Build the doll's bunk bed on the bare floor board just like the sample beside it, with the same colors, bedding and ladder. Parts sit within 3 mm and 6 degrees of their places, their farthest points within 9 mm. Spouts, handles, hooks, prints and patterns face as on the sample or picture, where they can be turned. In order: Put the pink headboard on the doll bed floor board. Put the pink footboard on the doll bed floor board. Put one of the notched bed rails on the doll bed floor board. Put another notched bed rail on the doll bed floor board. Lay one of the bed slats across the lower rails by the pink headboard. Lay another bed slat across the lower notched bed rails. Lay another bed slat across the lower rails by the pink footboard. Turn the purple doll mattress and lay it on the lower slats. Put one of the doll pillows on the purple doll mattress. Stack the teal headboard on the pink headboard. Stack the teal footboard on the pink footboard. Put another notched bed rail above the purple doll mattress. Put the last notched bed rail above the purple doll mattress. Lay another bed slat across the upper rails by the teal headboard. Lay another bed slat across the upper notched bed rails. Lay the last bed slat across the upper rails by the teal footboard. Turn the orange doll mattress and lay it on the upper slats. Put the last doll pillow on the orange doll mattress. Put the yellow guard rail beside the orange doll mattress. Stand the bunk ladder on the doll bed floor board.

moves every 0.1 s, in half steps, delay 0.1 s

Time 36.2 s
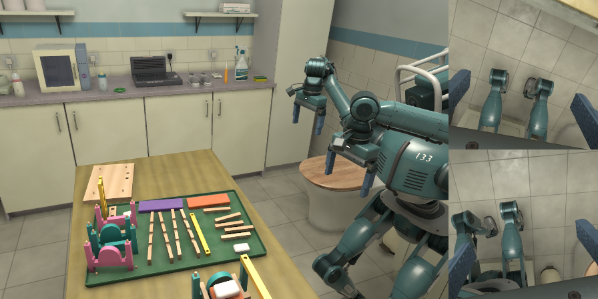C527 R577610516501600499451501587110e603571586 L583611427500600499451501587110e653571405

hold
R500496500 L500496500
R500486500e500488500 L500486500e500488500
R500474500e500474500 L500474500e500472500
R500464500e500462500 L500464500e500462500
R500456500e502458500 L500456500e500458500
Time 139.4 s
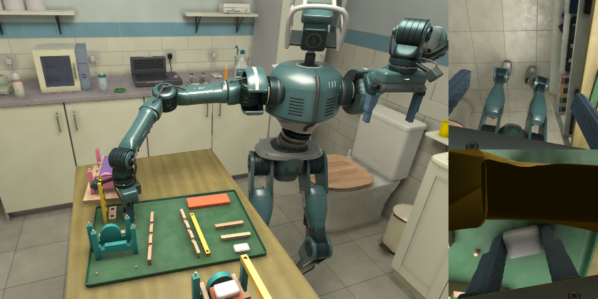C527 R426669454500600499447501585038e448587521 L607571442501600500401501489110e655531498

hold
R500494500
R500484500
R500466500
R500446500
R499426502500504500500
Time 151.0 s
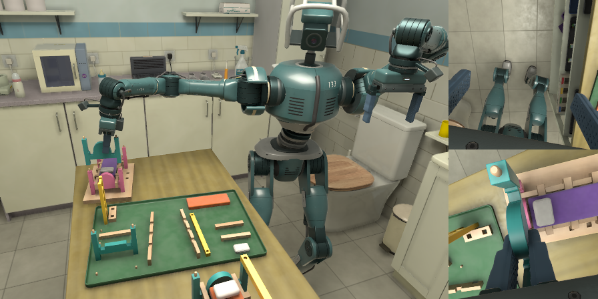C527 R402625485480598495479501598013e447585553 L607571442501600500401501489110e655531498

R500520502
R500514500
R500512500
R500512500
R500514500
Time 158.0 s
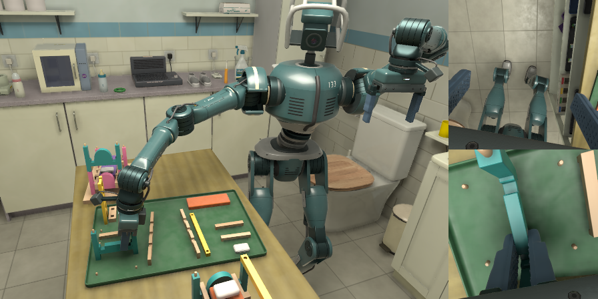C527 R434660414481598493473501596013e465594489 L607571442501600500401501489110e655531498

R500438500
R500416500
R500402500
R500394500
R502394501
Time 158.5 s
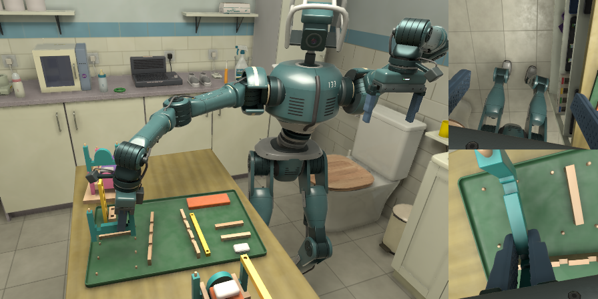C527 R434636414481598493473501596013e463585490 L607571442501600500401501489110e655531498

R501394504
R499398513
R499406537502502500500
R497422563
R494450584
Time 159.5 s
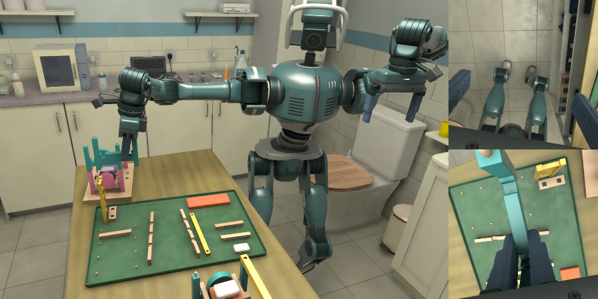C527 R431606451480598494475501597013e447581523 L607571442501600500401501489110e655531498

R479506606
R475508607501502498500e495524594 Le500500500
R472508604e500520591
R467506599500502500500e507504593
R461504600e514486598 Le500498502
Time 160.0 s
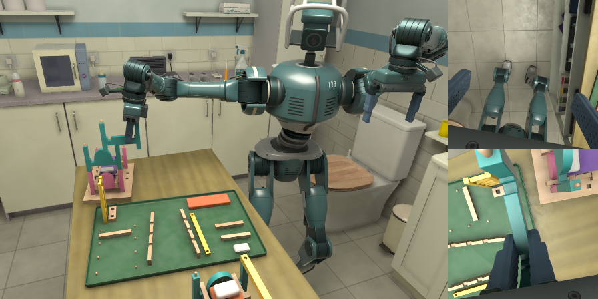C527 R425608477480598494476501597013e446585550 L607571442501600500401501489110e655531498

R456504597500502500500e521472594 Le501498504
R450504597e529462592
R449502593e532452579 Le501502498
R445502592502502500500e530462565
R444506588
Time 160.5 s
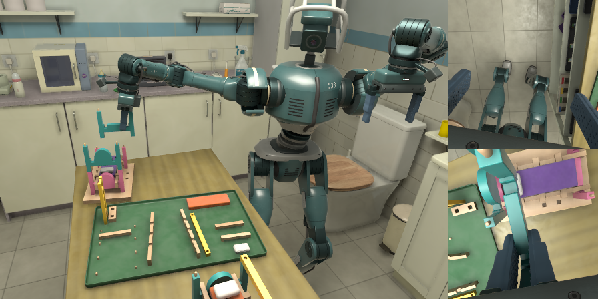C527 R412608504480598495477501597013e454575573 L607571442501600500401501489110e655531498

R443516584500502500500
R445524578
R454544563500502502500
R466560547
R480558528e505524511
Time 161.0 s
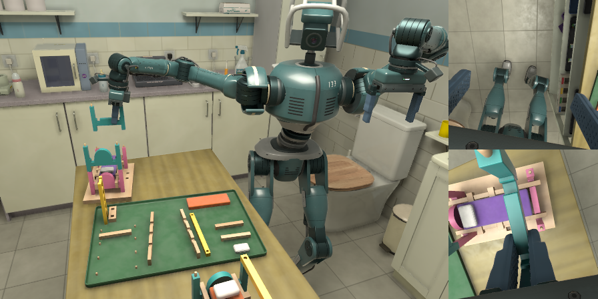C527 R397617524480598495479500598013e458577582 L607571443501600500401501489110e655531498

R492546510e504520507
R499532502e503514505
R500520502
R500508500
hold
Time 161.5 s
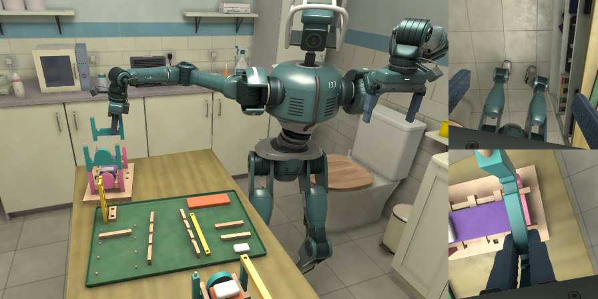C527 R395627527480598495479500598013e459581583 L607571442501600500401501489110e655531498

hold
R502508500
R502518500
R500522500498500500500
R500522502
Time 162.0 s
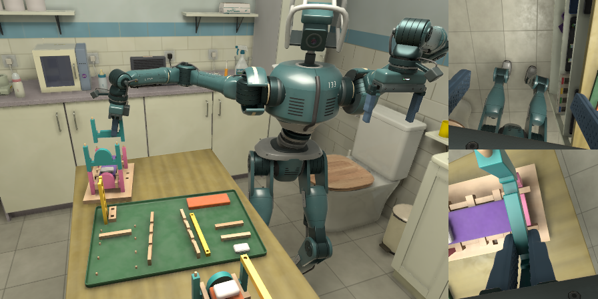C527 R396629527480598495479500598013e459582583 L607571442501600500401501489110e655531498

R500516502
R500512500
R500512500
R500514500
R500516500
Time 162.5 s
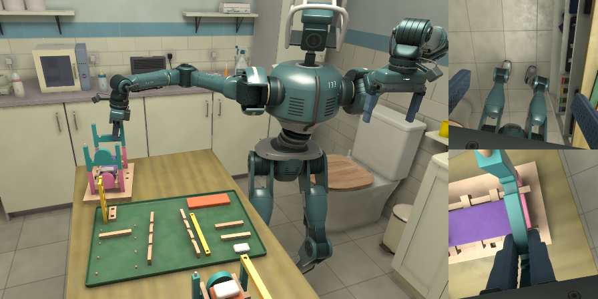C527 R396634527479598495479501598013e459583584 L607571442501600500401501489110e655531498

R500518500
R500516500
R500516500
R500518500
R500516500
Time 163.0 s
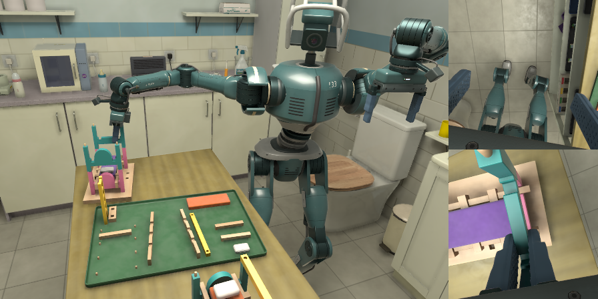C527 R396635527479598495479501598013e459583583 L607571443500600500401500489110e655531498

R500510500
R502504500
R502502500
Re498506500
hold
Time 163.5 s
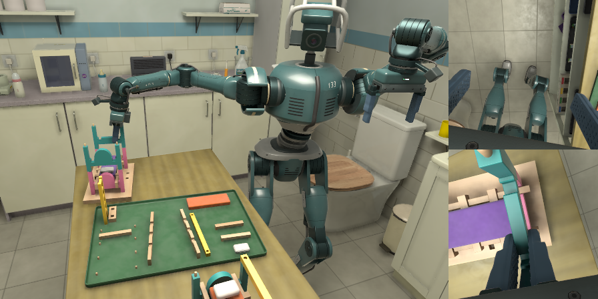C527 R396635527479598495479501598013e459583584 L607571442501600500401501489110e655531498

hold
R502502500500498500510
R502502500500498500508
R500502500
hold
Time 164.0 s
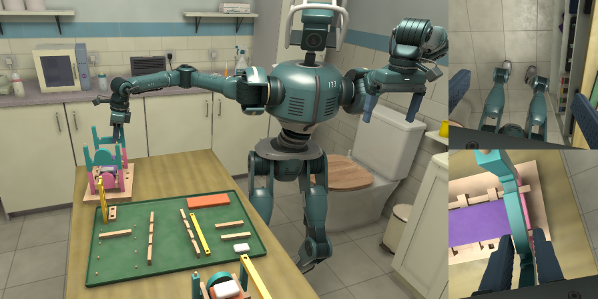C527 R396635527479598495478501598021e459583584 L607571442501600500401501489110e655531498

R500498500
R500488500
R500476500
R500462500
R500446500e500488498
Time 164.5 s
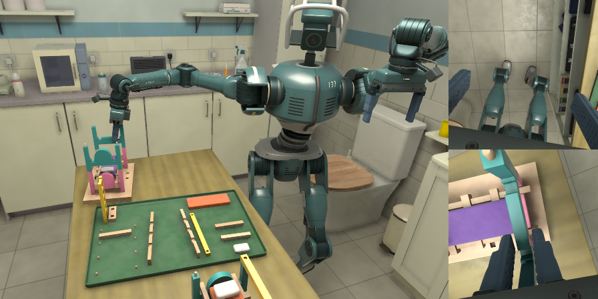C527 R396630527479598494478501598021e459581584 L607571442501600500401501489110e655531498

R500426500e496480493
R503412495500502498500e495472489
R510406481500508498500e488468478
R518412465500516498503e484466469
R532442438497528497500
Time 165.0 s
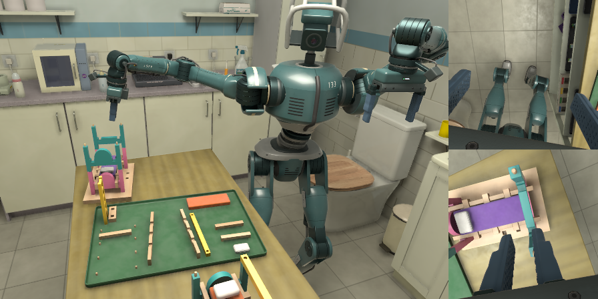C527 R398606523480598495484502599023e457574579 L607571443501600500401501489110e655531498

R544474419497540497503e484464459
R549502407497544495500
R549522407497542495500
R549530407497542495500
R550532409497544495504
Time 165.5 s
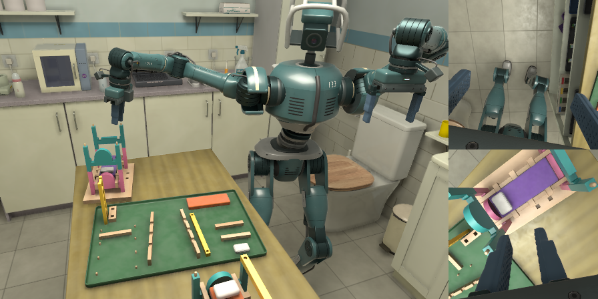C527 R413608496485599500528504596030e451569565 L607571442501600500401501489110e655531498

R548532410497544495500
R548532410495542495500
R550532409495542495500e482530426
R549532407497544495505
R549530407497544495500
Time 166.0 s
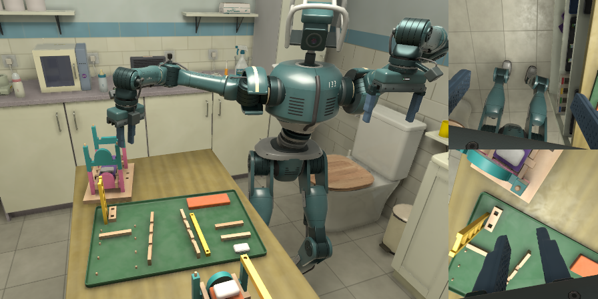C527 R426617471491600503564504576035e446575544 L607571442501600500401501489110e655531498

R550532409495542495500
R549532407495542495500
R548532410497542495504
R548534412497542495500
R546536412495540497500
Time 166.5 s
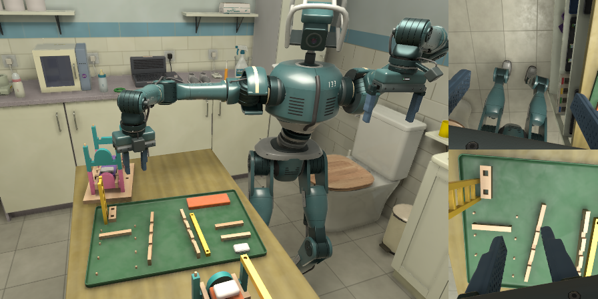C527 R439625448496600502588502548039e448584520 L607571442501600500401501489110e655531498

R545546417495538497500
R541556426497534497503
R531566441497528497500
R524574455497522497500
R516578471498514499500
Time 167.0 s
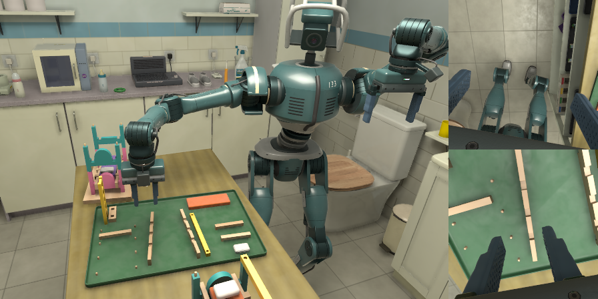C527 R449642429500600500598500520042e455593504 L607571442501600500401501489110e655531498

R509572485498506500500
R503554495
R500534500
R500514500
R500504500
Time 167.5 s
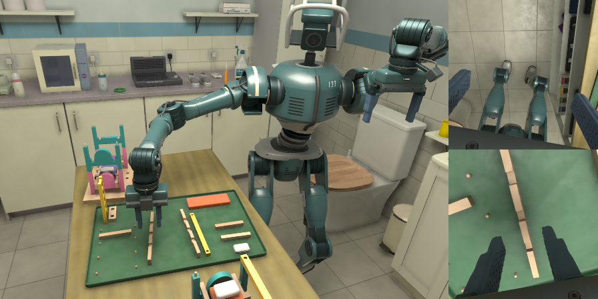C527 R450655427500600499599500517042e456597503 L607571442501600500401501489110e655531498

hold
hold
R500508500500500500492
R500520500500500500477
R500536500
R500546500
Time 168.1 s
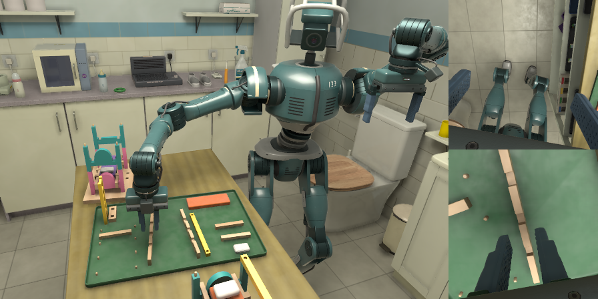C527 R450659428500600499599500517019e456598502 L607571442501600500401501489110e655531498

R500544500
R500534500
R500524500
R500518500
hold
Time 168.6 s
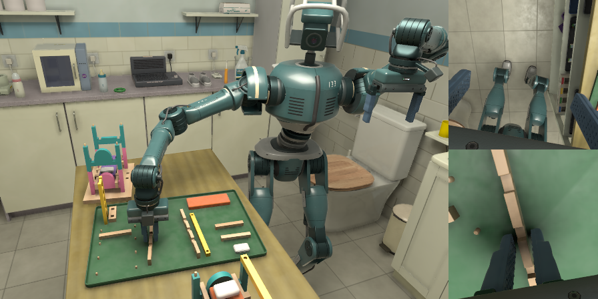C527 R450668428500600499599500517019e458601502 L607571442501600500401501489110e655531498

hold
R500500500
hold
R500500500500502500481
hold
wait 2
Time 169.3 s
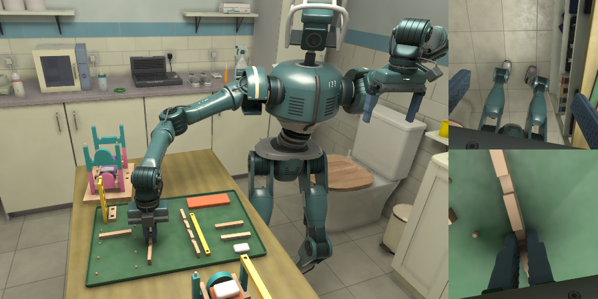C527 R450668428500600499599500516009e458602502 L607571442501600500401501489110e655531498

R500498500
R500490500
R500476500
R500454500
R500432500
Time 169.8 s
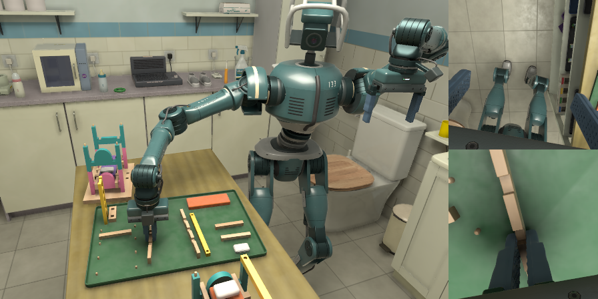C527 R450664428500600499599500516009e457600502 L607571442501600500401501489110e655531498

R500412500
R500400500
R494398510
R488400519
R478408536
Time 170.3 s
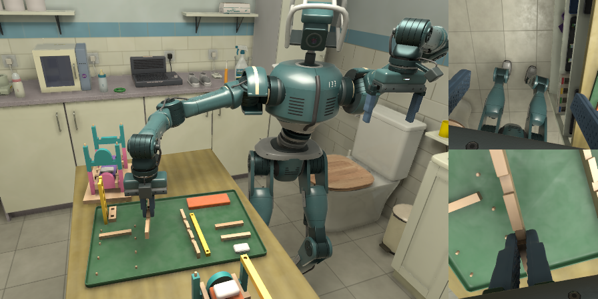C527 R449639429500600499599500516009e454592504 L607571442501600500401501489110e655531498

R468420553502498500500
R461436565
R455448575
R450460582500498500500
R449468585
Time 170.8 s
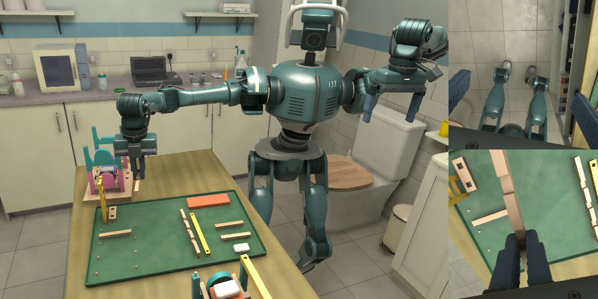C527 R437619448500600499598500518009e448584520 L607571442501600500401501489110e655531498

R449470585
R449472587500498500500
R449472587e495480571
R448470587e500484566
R449472587502498500500e505476563
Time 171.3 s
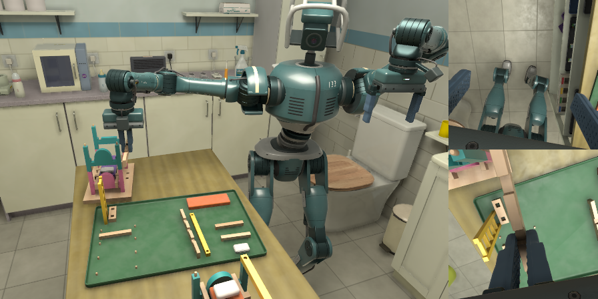C527 R424611470500600499598500519009e446577541 L607571442501600500401501489110e655531498

R449474587502498500500e509464562
R451476584e515452560
R450486582500498500500e521444559
R453506578
R456528571
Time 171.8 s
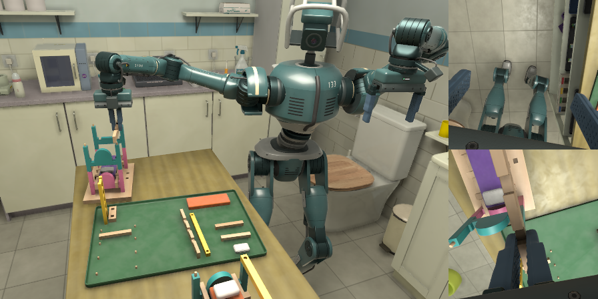C527 R410606493500600499598500521009e450565558 L607571443501600500401501489110e655531498

R467552551
R481568532
R493562514
R499546502
R500532500
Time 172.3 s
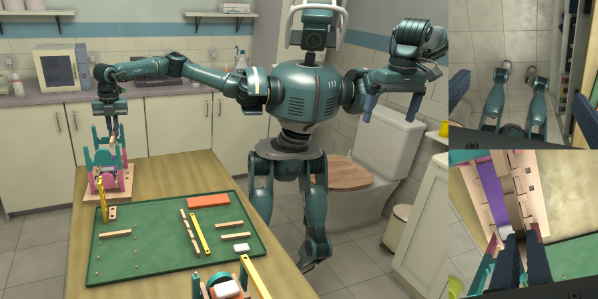C527 R404622504500600500598500521009e451567563 L607571442501600500401501489110e655531498

R500520500
R500508500
hold
R502500500
hold
R500502500
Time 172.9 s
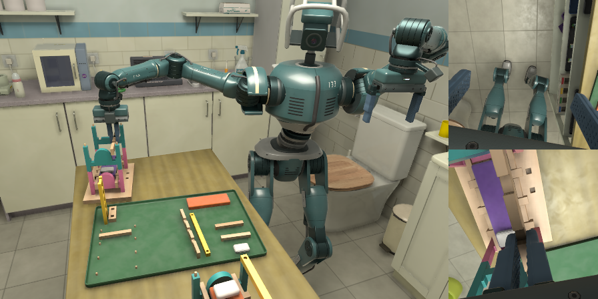C527 R404625504500600500598500521009e451567563 L607571442501600500401501489110e655531498

R500508500
R500516500
R500518500
R500516500
R500516500
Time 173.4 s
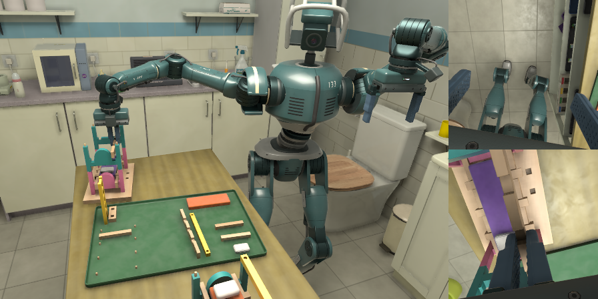C527 R404628504500600500598500521009e451568563 L607571442501600500401501489110e655531498

R500514500
R500514500
R500514500
R500514500
R500516500
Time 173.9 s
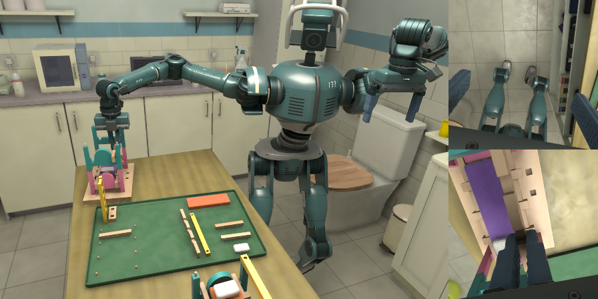C527 R404633504500600499598500520009e450569563 L607571442501600500401501489110e655531498

R500514500
R500510500
hold
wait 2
R500506500500500498510
R500506500500500498508
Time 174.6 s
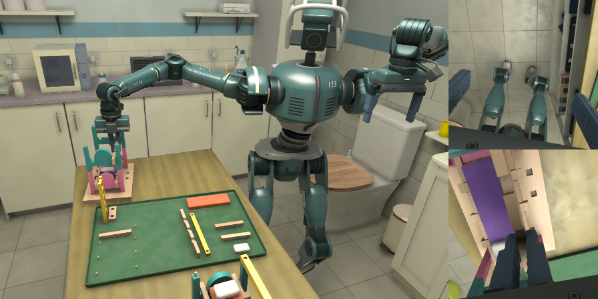C527 R404634504500600500598500520009e450569562 L607571443501600500401501489110e655531498

hold
hold
hold
hold
R500502500500500500500
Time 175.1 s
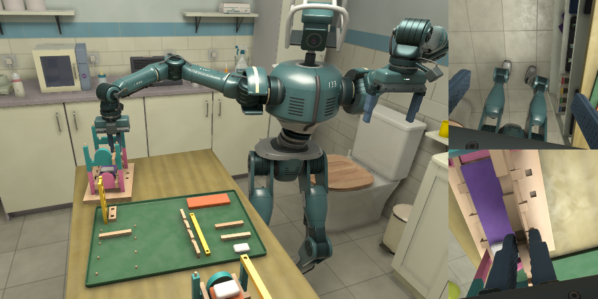C527 R404635504501600500598499521017e450569562 L607571442501600500401501489110e655531498

R500498500
R500492500
R500484500e501504504
R500470500
R500454500
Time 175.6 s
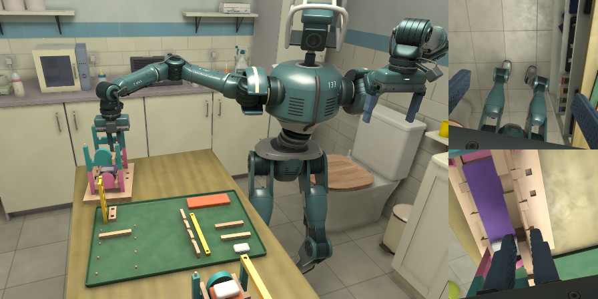C527 R404631504500600500598500521017e450569563 L607571442501600500401501489110e655531498

R509442496
R528434489500498500500
R552450477500496500504
R576484465500496500500e505496511
R590514457500496500505e502502508
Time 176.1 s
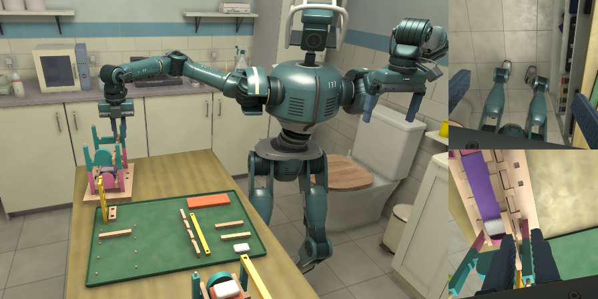C527 R415618499500600500597500523021e452566565 L607571443501600500401501489110e655531498

R592532455500496500500e498506499
R587538452500496498503
R586540448500496498500
R581542445500496500500
R577542438500496500500
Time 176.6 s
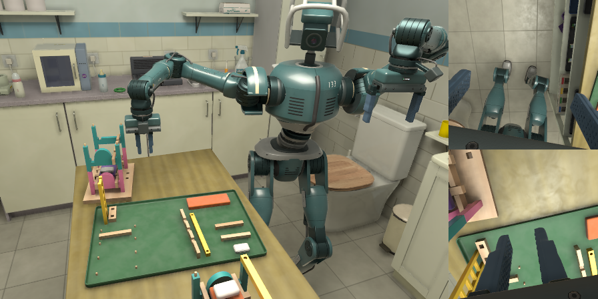C527 R442630483500600500596500527026e450567559 L607571443501600500401501489110e655531498

R574540432500496498505
R571540431500496498500
R568540427500494500503
R564542424
R561540421498496500503
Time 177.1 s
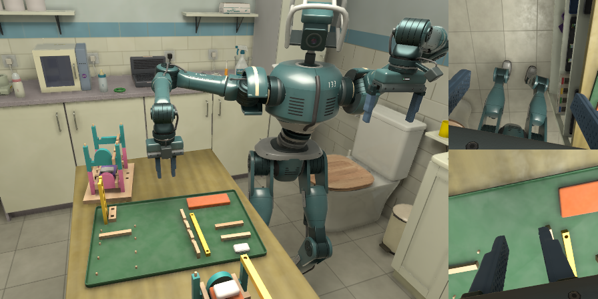C527 R461641463501600500595499531037e446576539 L607571442501600500401501489110e655531498

R558540420498496500500
R553538417500496500500
R550538418500496500500
R545536423498496500504
R538530431498496500500e528534429
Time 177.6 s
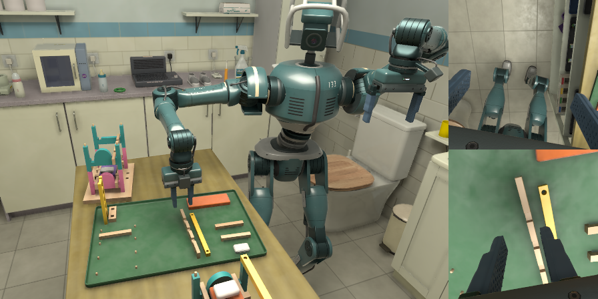C527 R475651441501600500594499535041e450591514 L607571442501600500401501489110e655531498

R530522445
R520516464
R510510483500498500500
R502502493
hold
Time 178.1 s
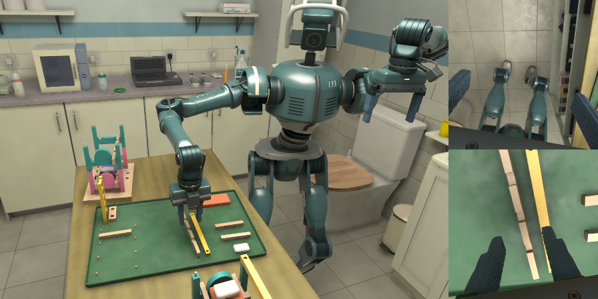C527 R479654434500600500593500536041e454595505 L607571442501600500401501489110e655531498

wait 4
R498502500
hold
hold
hold
R500506500500500498495
R500512500500500498485
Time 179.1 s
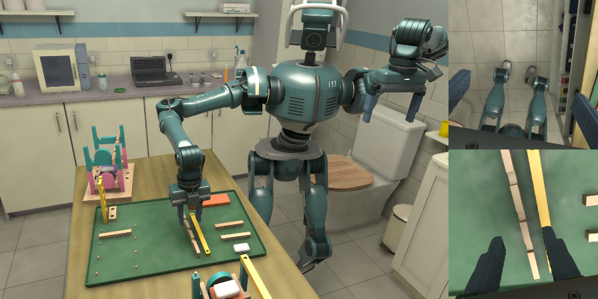C527 R479655434501600500593499536036e454595505 L607571442501600500401501489110e655531498

R500518500
R500524500498500500489
R500532500
R500536502
R502534501
